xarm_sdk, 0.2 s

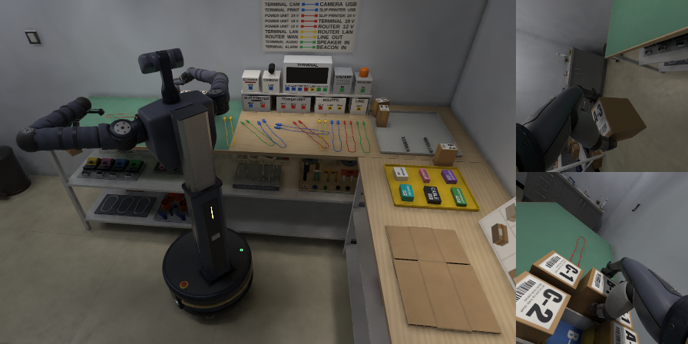R 762 -273 127, 24 21 -95, 72 62 32, 51, tips 14 14 124, 23 79 125, 6 79 125, -10 43 56, -22 41 51. L 465 397 221, -9 49 -87, -99 -17 0, 73, tips 15 -1 124, 24 -89 126, 6 -90 125, -10 -43 56, -22 -42 51. Base. Camera -1223 477 1091, 64 -46 -62, -60 -80 -3
right.set_servo_cartesian([761.7, -272.9, 126.6, 161.5, -0.3, 130.7])
right.set_gripper_position(449)
right.move_thumb(14.1, 13.5, 124.3)
right.move_index(23.4, 79.1, 125.3)
right.move_middle(6.4, 79.4, 125.1)
right.move_ring(-9.9, 43.0, 56.1)
right.move_little(-21.7, 41.4, 50.7)
left.set_servo_cartesian([465.5, 396.6, 221.3, 180.0, 30.1, -80.1])
left.set_gripper_position(648)
left.move_thumb(14.6, -1.3, 124.2)
left.move_index(23.7, -89.5, 125.5)
left.move_middle(5.9, -89.6, 125.2)
left.move_ring(-10.3, -43.1, 55.8)
left.move_little(-22.0, -42.2, 50.9)
base.move(0.0, 0.0, 0.0)

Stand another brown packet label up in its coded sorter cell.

right.set_servo_cartesian([761.6, -272.4, 111.9, 161.5, -0.2, 130.7])
right.set_gripper_position(317)
right.move_thumb(14.8, 39.4, 119.4)
right.move_index(22.6, 67.6, 123.5)
right.move_middle(6.7, 68.0, 122.9)
right.move_ring(-10.0, 43.2, 56.0)
right.move_little(-21.3, 41.4, 50.7)
left.set_servo_cartesian([465.4, 396.4, 221.7, 180.0, 30.1, -80.1])
left.set_gripper_position(517)
left.move_thumb(16.0, -28.5, 123.4)
left.move_index(22.8, -75.6, 125.3)
left.move_middle(6.3, -76.7, 124.1)
left.move_ring(-10.6, -42.6, 55.5)
left.move_little(-21.6, -42.2, 50.8)
